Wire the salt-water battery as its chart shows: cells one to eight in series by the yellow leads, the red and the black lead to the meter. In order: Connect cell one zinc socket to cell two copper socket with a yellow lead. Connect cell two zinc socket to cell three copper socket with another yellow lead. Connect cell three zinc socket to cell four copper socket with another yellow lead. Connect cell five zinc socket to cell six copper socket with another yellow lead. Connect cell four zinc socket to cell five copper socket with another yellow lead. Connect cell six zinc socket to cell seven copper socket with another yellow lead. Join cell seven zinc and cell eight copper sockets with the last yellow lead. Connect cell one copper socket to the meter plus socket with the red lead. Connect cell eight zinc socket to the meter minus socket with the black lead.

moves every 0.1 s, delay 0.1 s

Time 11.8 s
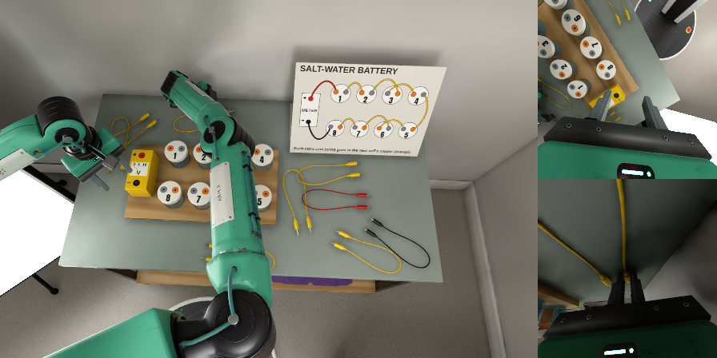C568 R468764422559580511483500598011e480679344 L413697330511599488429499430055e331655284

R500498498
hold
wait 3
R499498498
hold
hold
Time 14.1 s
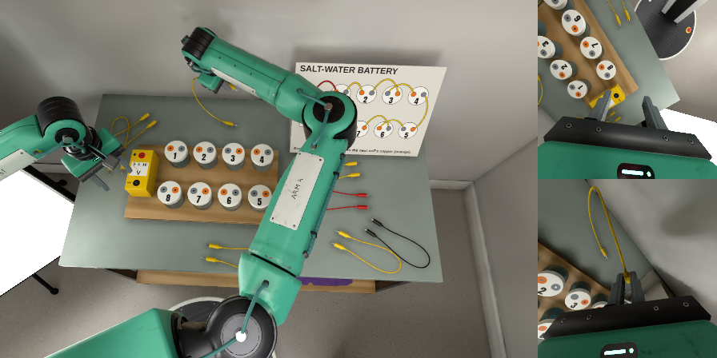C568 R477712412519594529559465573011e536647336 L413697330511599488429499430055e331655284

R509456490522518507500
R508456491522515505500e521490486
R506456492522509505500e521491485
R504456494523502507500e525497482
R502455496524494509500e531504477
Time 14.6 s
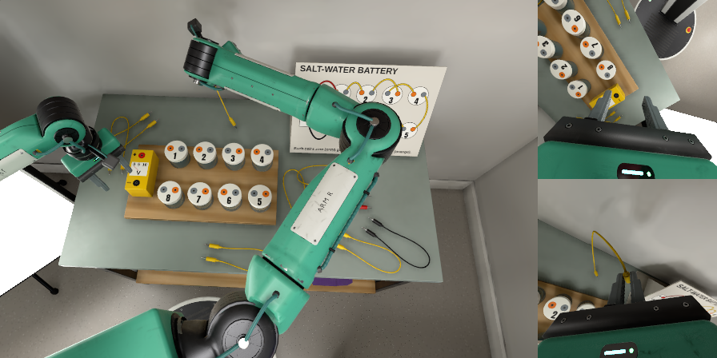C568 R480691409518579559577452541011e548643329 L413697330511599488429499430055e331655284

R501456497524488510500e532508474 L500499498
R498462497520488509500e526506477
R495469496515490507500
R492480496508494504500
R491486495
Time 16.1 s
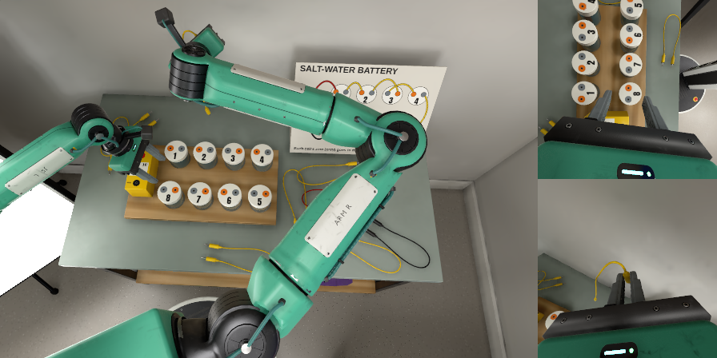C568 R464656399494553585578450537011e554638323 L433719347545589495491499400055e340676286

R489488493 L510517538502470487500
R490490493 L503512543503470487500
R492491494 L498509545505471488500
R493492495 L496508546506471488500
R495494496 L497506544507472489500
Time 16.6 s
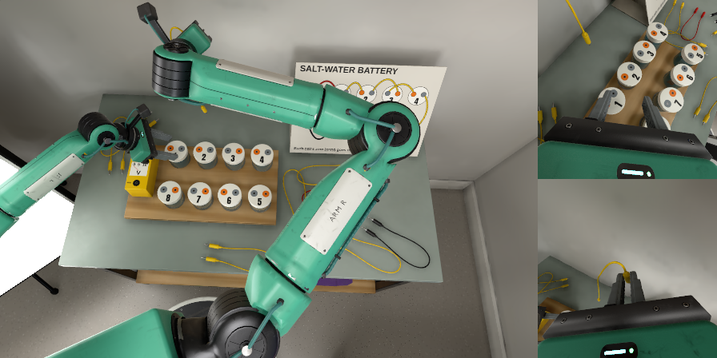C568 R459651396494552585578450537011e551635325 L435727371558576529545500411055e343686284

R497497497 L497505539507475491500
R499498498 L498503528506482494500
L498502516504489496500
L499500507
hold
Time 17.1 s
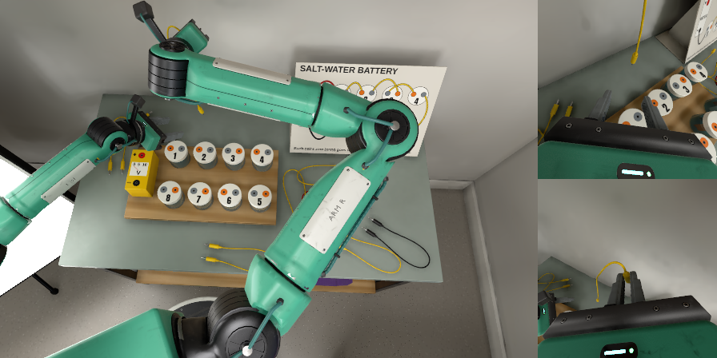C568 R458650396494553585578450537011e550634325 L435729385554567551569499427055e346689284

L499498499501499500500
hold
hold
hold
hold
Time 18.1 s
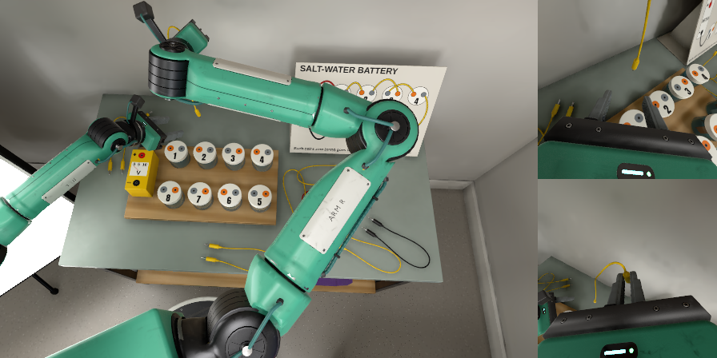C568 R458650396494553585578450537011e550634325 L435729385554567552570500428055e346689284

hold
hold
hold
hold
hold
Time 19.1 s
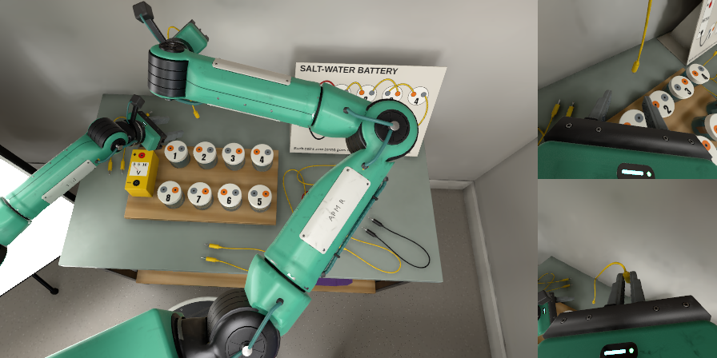C568 R458650396494553585578450537011e550634325 L435729385554567552570500428055e346689284

L513499508503500497500
R500499499 L522500513505500496500
L527501518506500495500
L526501518504500495500
L521500516503500497500
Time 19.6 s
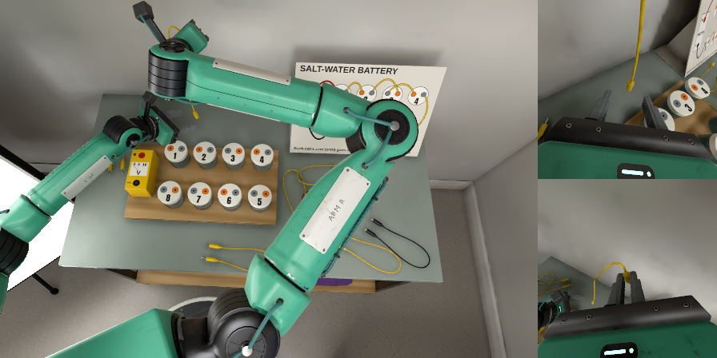C568 R459650396494553585578450537011e550634325 L446730394558559556569500428055e360692287

L514498511
L508499505
L503498502
hold
hold
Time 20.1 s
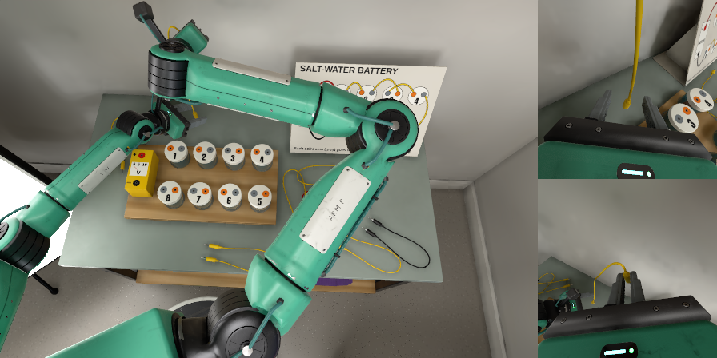C568 R458650396494553585578450537011e550634326 L451730398559557557569500428055e367691288

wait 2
L498498497500500500490
L497498496500500500460
L497498496500500500460
L499499497500500500468
hold
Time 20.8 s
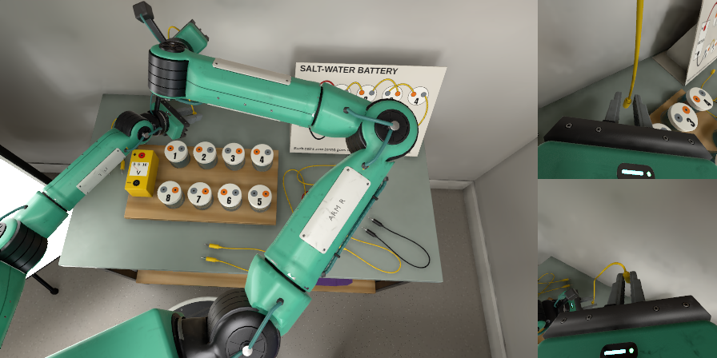C568 R458650396494553585578450537011e550634326 L450730397559558557569500428011e366691288

hold
hold
L499498498
hold
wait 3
R501505498499502503500 L499491497
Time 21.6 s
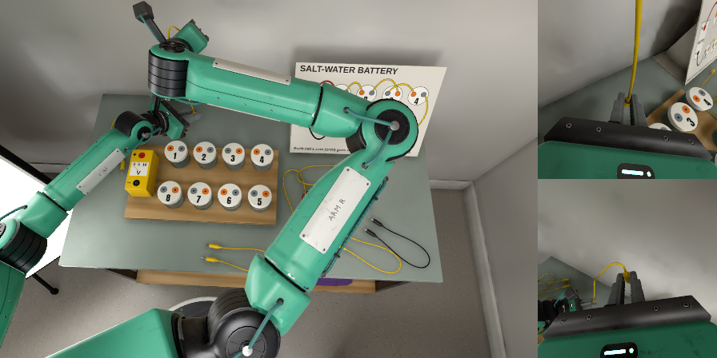C568 R458650396494553585578450537011e550634326 L450730397559558557569500428011e366691288

R504514498498506506500 L497482494
R507525497497511509500 L493475486499500501500
R510535497496515513500e501512502 L490473476498501502500
R511540497497517515500e501514502 L484481465497502503500
R512541497497518516500e501515502 L481494458497503503500
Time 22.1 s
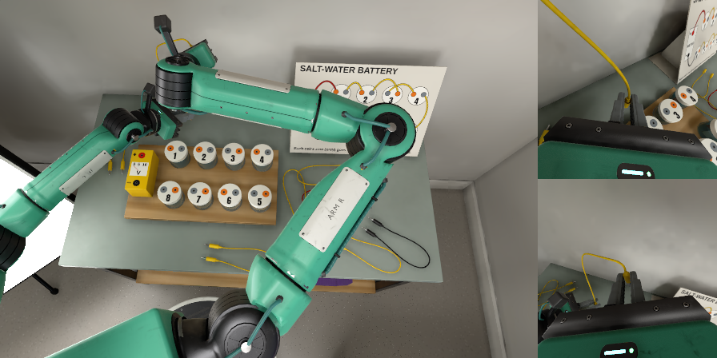C568 R463666395501557582593469520011e551640326 L446719388558561555569500427011e352686287

R512541497498518516500e501517502 L482509462497503503500
R511539497499517516500e502516501 L485521472497502502500
R511534497500516515500 L491528485498501502500
R509527498501513512500 L495528494
R505517498501508507500 L498520498
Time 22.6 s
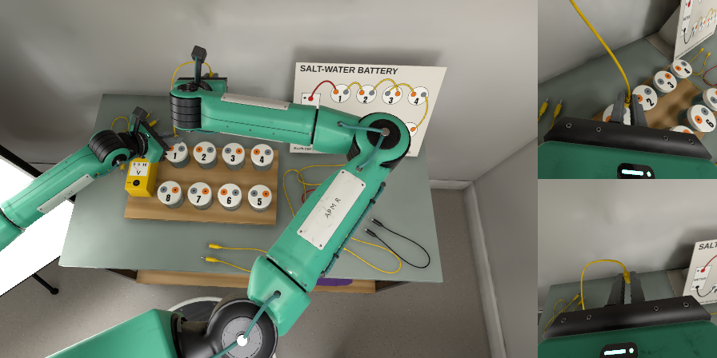C568 R469687395510560580599497490011e553648326 L439730376557565551567500425011e341692282

R502507498500504503500 L499512499
L499505498
hold
hold
R499499499501500500500
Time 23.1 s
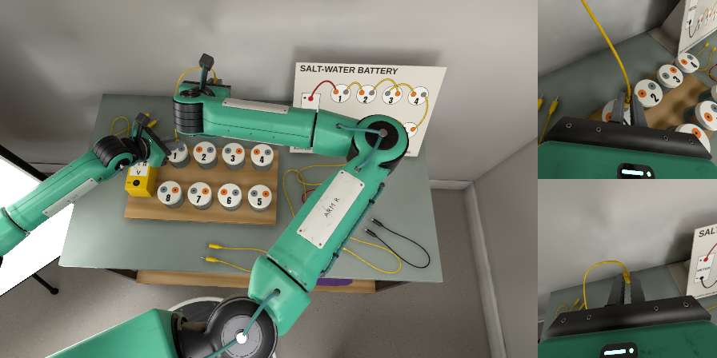C568 R470689394511560579599500486011e553649326 L439734376556565551567501425011e342693281

hold
hold
L500501500
L500504501
L500506500
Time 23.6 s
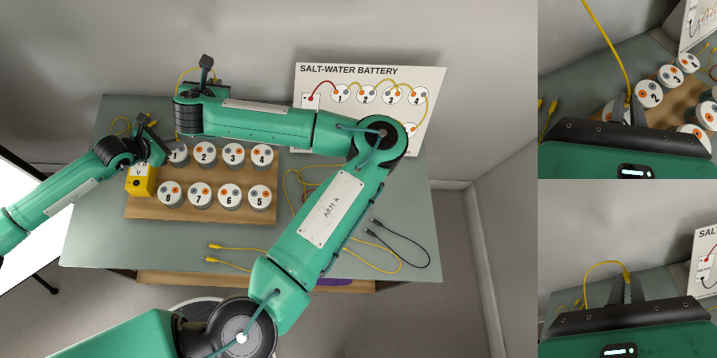C568 R470689395511559580599500486011e552649326 L439734376556565551567500425011e342694281

L500507499
L500506498
L500505498
L500504499
L500502499
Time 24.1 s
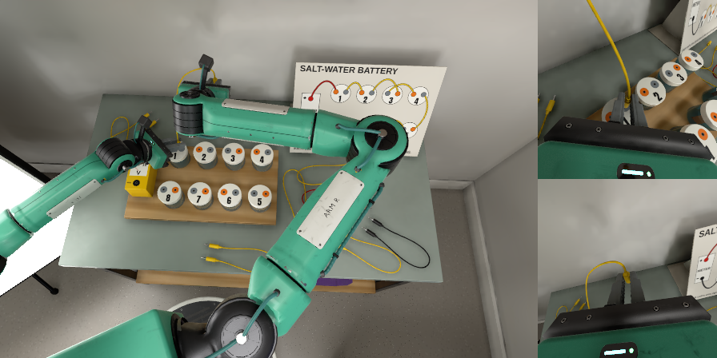C568 R470689394511559580599500486011e552649326 L439737376557565551567501425011e343695281

hold
hold
L500505499
L500509499
L500510499
L500512498
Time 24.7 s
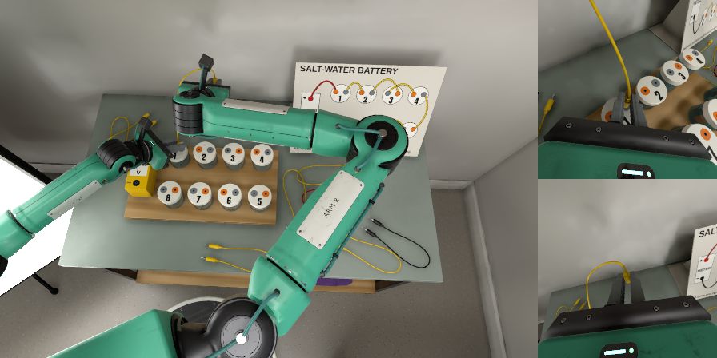C568 R470689394511559580599500486011e552649326 L439739376557565551567501425011e343696280

R500499499
L500507499
hold
hold
L500502499
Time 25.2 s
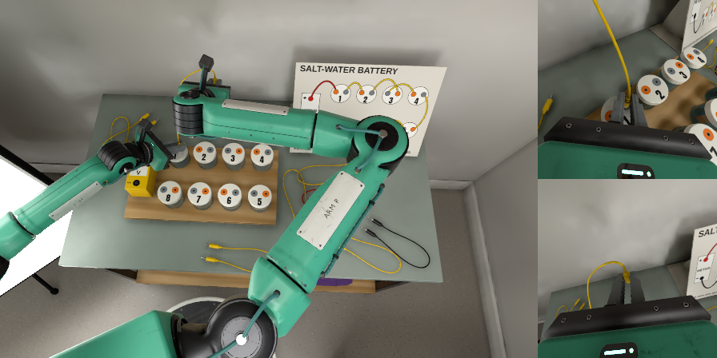C568 R470689394511559580599500486011e552649326 L439740376557564552567501425011e344697280

L500498499
L500497498
hold
hold
L500497498500500500510
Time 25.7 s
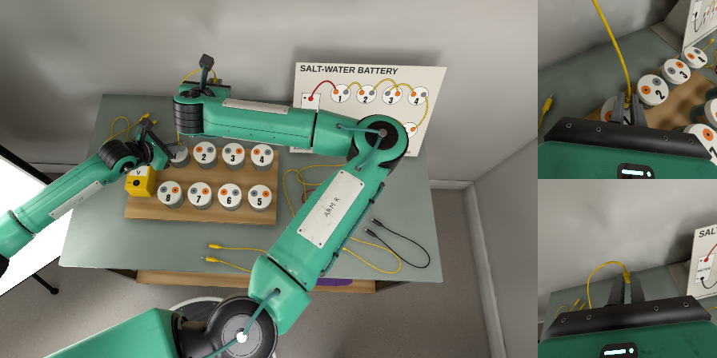C568 R470689395511559580599500486011e553649326 L439740376556565551567501425011e344697280

L500497498500500500508
hold
hold
L498499498
L497497497
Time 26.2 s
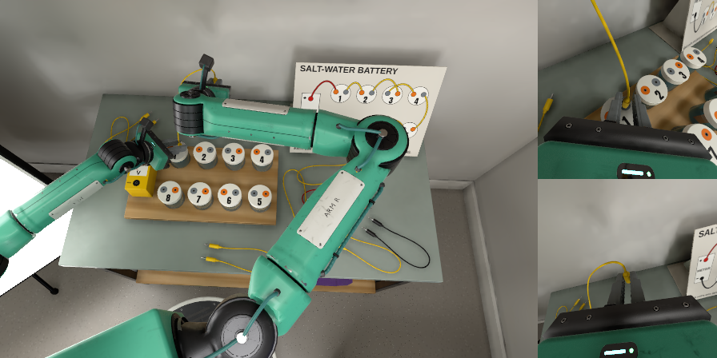C568 R470689394511559580599500486011e553649326 L439740376556565551567501425019e344696280

L492491493500500500503
L486483488
R496502497 L476476487
R492508494500501500500 L467472487500499499500
R485518490500503500500 L459475489500498499506
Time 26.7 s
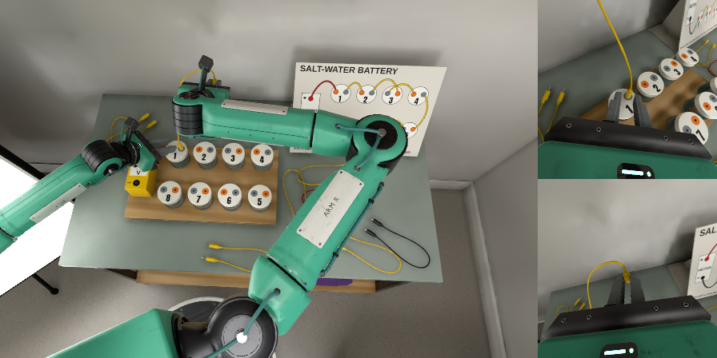C568 R469690394511560580599500486011e552650327 L430732371556565551567501426022e335694278

R478529486500505500500 L452482493500496500500
R472536484500505500500e466511522 L456490497499496500500
R471539483500505500500e463513523 L469495498499497500500
R474539481500505500500e464517519 L483498498500498500500
R478538480500504501500e466519515 L493499499
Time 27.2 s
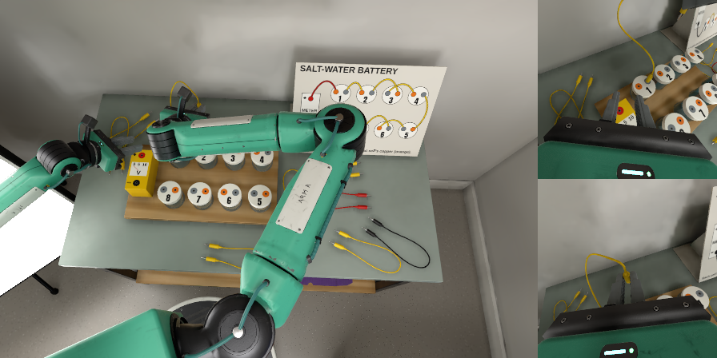C568 R456708386519560578597500477011e538655336 L410725369553565554572500430028e319690269

R484536480500503501500e475520510 L499499499500500500503
R491534479e483519506
R497531481e489516503
R499527485
R499521490
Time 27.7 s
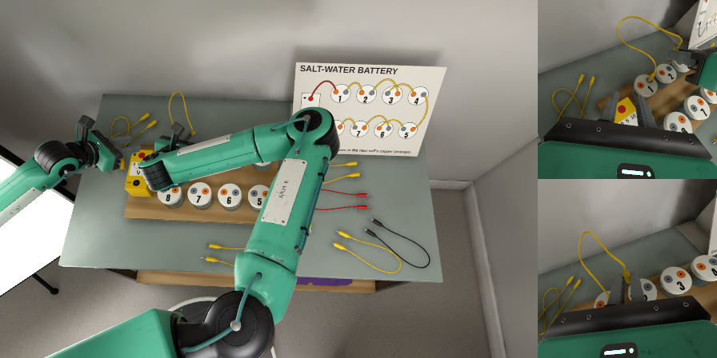C568 R450728376521560577596500473011e526665341 L409725369553565554572500430031e318690269

R499514494
R499506496
hold
L500499498
R500499499
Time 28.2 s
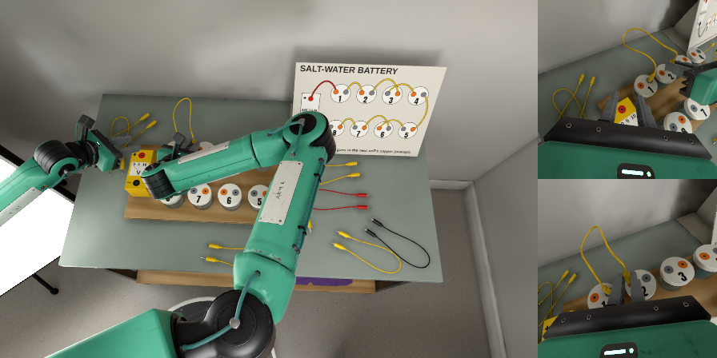C568 R450733374521560577596500473011e524669341 L409725369553565554572500430031e318690269

hold
hold
hold
hold
hold
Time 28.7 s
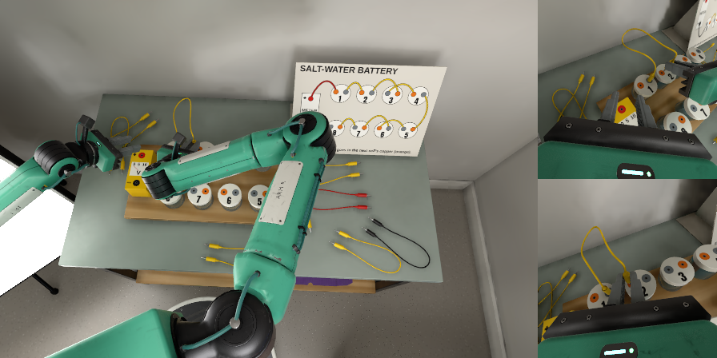C568 R450734374521560577596500473011e524669341 L409725369553565554572500430031e318690269

R501501500
R502503501
R502505500
R502506500
R501506499
R500505499
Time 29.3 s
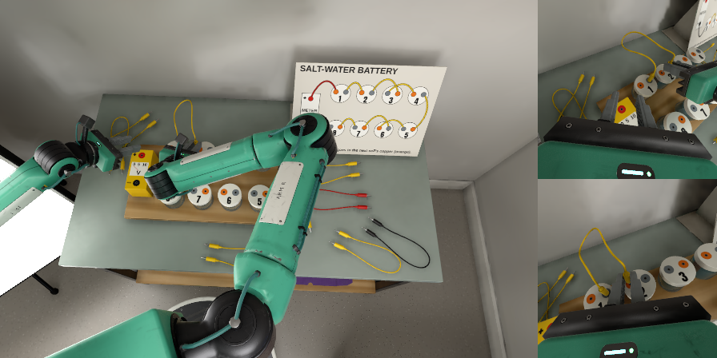C568 R451736375521560577596500473011e525670340 L409725369553565554572500430031e318690269

R499504499
R499503499
R500502499
hold
hold
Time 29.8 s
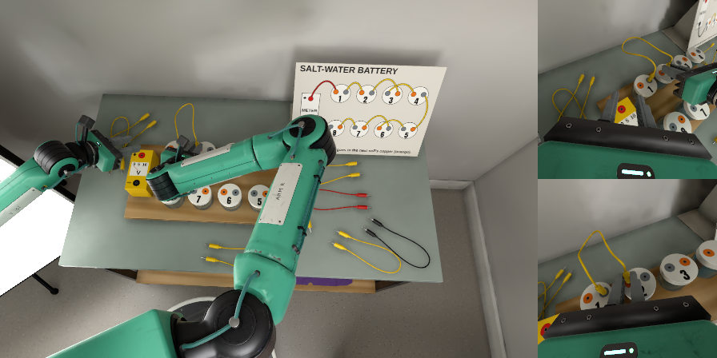C568 R451738375521559578596500473011e525671340 L409725369553565554572500430031e318690269

hold
R499504499
R499508499
R499510499
R500510499
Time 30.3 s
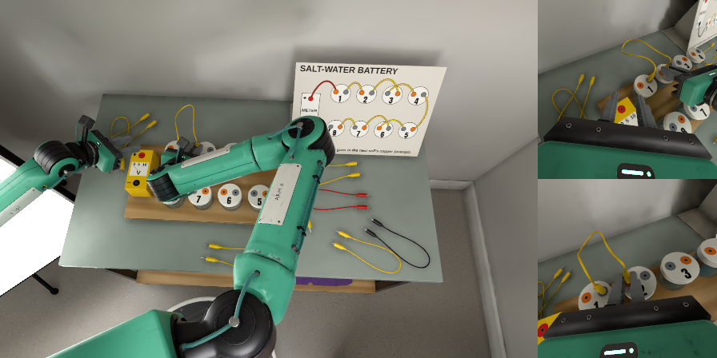C568 R451740375522559578596500473011e524672340 L409725369553565554572500430031e318690269

R500510499
hold
hold
hold
R500501499
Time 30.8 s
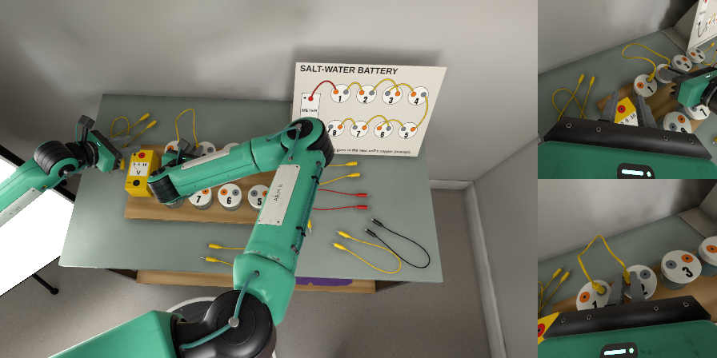C568 R451741375522558578596500473011e524673340 L409725369553565554572500430031e319690269

R500498499
R500497498
Re498497501
hold
R499497498
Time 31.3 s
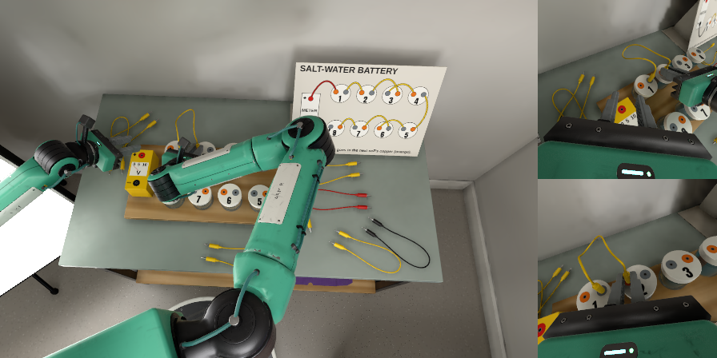C568 R451741375521560577596500474011e524672340 L409725369553565554572500430031e318690269

R499497498500500500510
R499497498500500500508
hold
hold
L499500498
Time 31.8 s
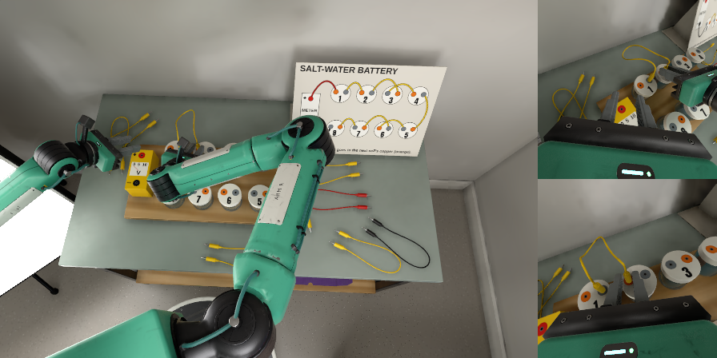C568 R451741375521560577596500474019e524672340 L409725369553565554572500430031e318690269

R499498497 L495502492500499500500
R498495493500500500503 L489505483500498500508
R496486486 L480510470500496500500
R493476482e494487504 L472514459500495500509e470510465
R486469484495499501500e492479506 L468516453500494500500e468510458
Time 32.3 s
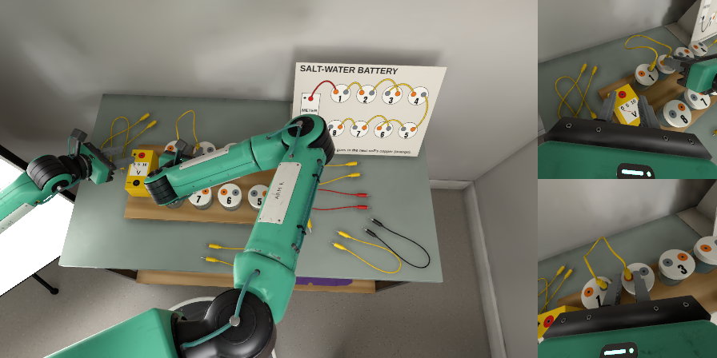C568 R449735370521560577596500474022e523669341 L401730357550566557576500434045e309693258

R476468488488497502504 L467517451500494500506e469511454
R462475495478495504500 L467517451500494500500e472511451
R451484502470493506503 L469517454500494500504e476509451
R445489505466492506500 L475514463500495500500
R442492505465491505500 L482510472499497500500
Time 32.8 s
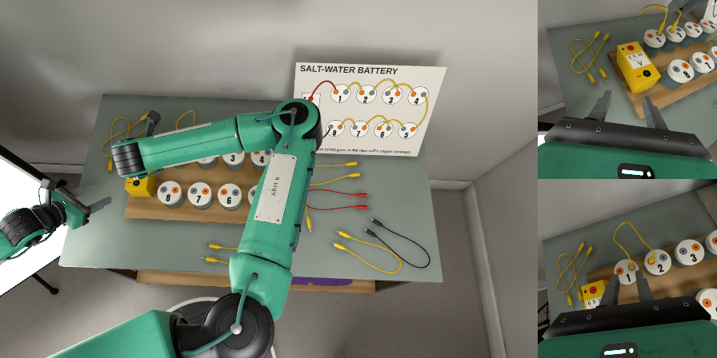C568 R427723369508589545599499484029e514661345 L384739332543565563583500444055e295698232

R443500505464491505500 L490505485
R445510505465491504500 L496502495
R451518505468492502500
R457521505471493501500
R463522503475494501500
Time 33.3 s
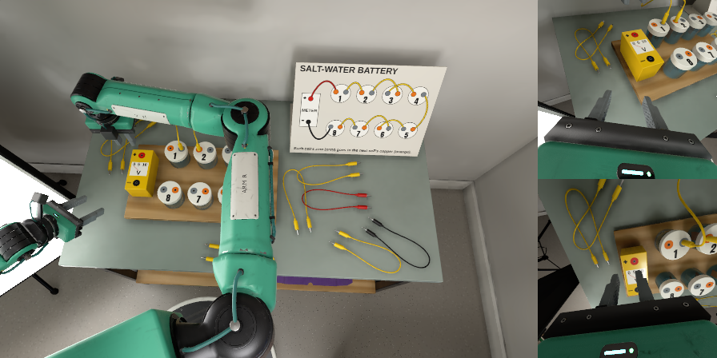C568 R398729372501599484600499500029e484668346 L381740329542566562583500444055e293698227

R471522501480495500500
R477522501484495499500
R481524500487496499500
R489530497492498499500
R496532495497499499500
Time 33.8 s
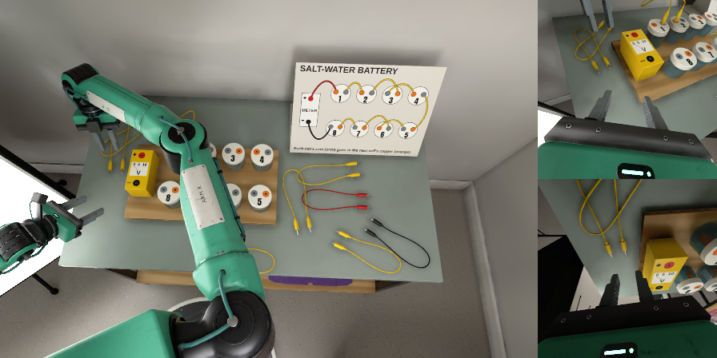C568 R385740373503590457600500508029e458675340 L381740329542566562583500444055e293698227

R501524496499500500500
R503513498
R503506499
hold
hold
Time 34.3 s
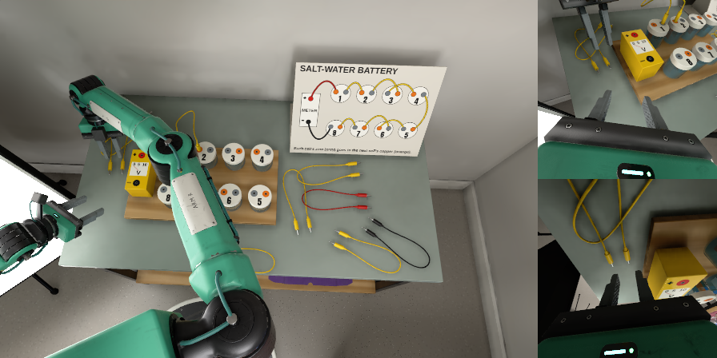C568 R385750372503589455600500508029e451681335 L381740329542566562583500444055e293698227

hold
L501499499
hold
R504498499 L502499499
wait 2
R501499498
